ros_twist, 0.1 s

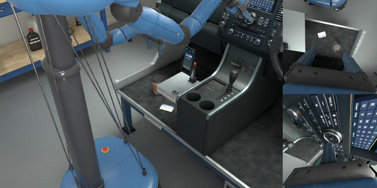R 783 -278 379, 54 -45 -71, 74 -14 65, 0. L 527 151 131, -1 0 -100, 0 100 0, 88. Base. Camera -524 -1055 1051, 48 62 -61, 77 -64 -5

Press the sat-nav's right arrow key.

right_twist: {linear: {x: 0.044, y: -0.005, z: -0.017}, angular: {x: 0.00, y: 0.00, z: 0.00}}
right_gripper: {position: 0.000}
left_twist: {linear: {x: 0.000, y: 0.000, z: 0.000}, angular: {x: 0.00, y: 0.00, z: 0.00}}
left_gripper: {position: 0.088}
cmd_vel: {linear: {x: 0.000, y: 0.000}, angular: {z: 0.00}}
